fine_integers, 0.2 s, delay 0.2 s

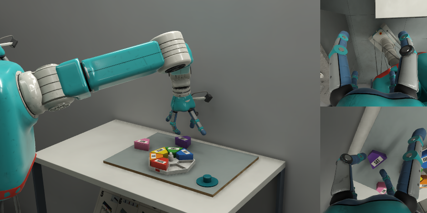R 381 -658 72, 6 -9 -99, -55 83 -11, 48, tips 0 -31 123, 93 0 111, 0 31 123, -92 0 112. L 351 -52 282, 0 0 -100, 0 -100 0, 126, tips 0 73 123, 73 0 123, 0 -73 123, -73 0 123. Base. Camera -1050 -451 621, 95 -8 -31, -9 -100 -3
38131,-65833,7238,-8917,29741,-1563,4764,0,-3051,12322,9323,0,11120,0,3053,12342,-9177,0,11243,35094,-5180,28171,-31368,-61,27,12610,0,7273,12311,7281,0,12307,0,-7281,12308,-7281,0,12308,0,0,0

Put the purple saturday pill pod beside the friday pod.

38085,-65793,6391,-9048,29716,-1623,4776,0,-3047,12326,9646,0,10807,0,2984,12335,-9356,0,11059,35091,-5181,28176,-31366,-62,26,12610,0,7274,12311,7281,0,12307,0,-7281,12308,-7280,0,12308,-14,0,0
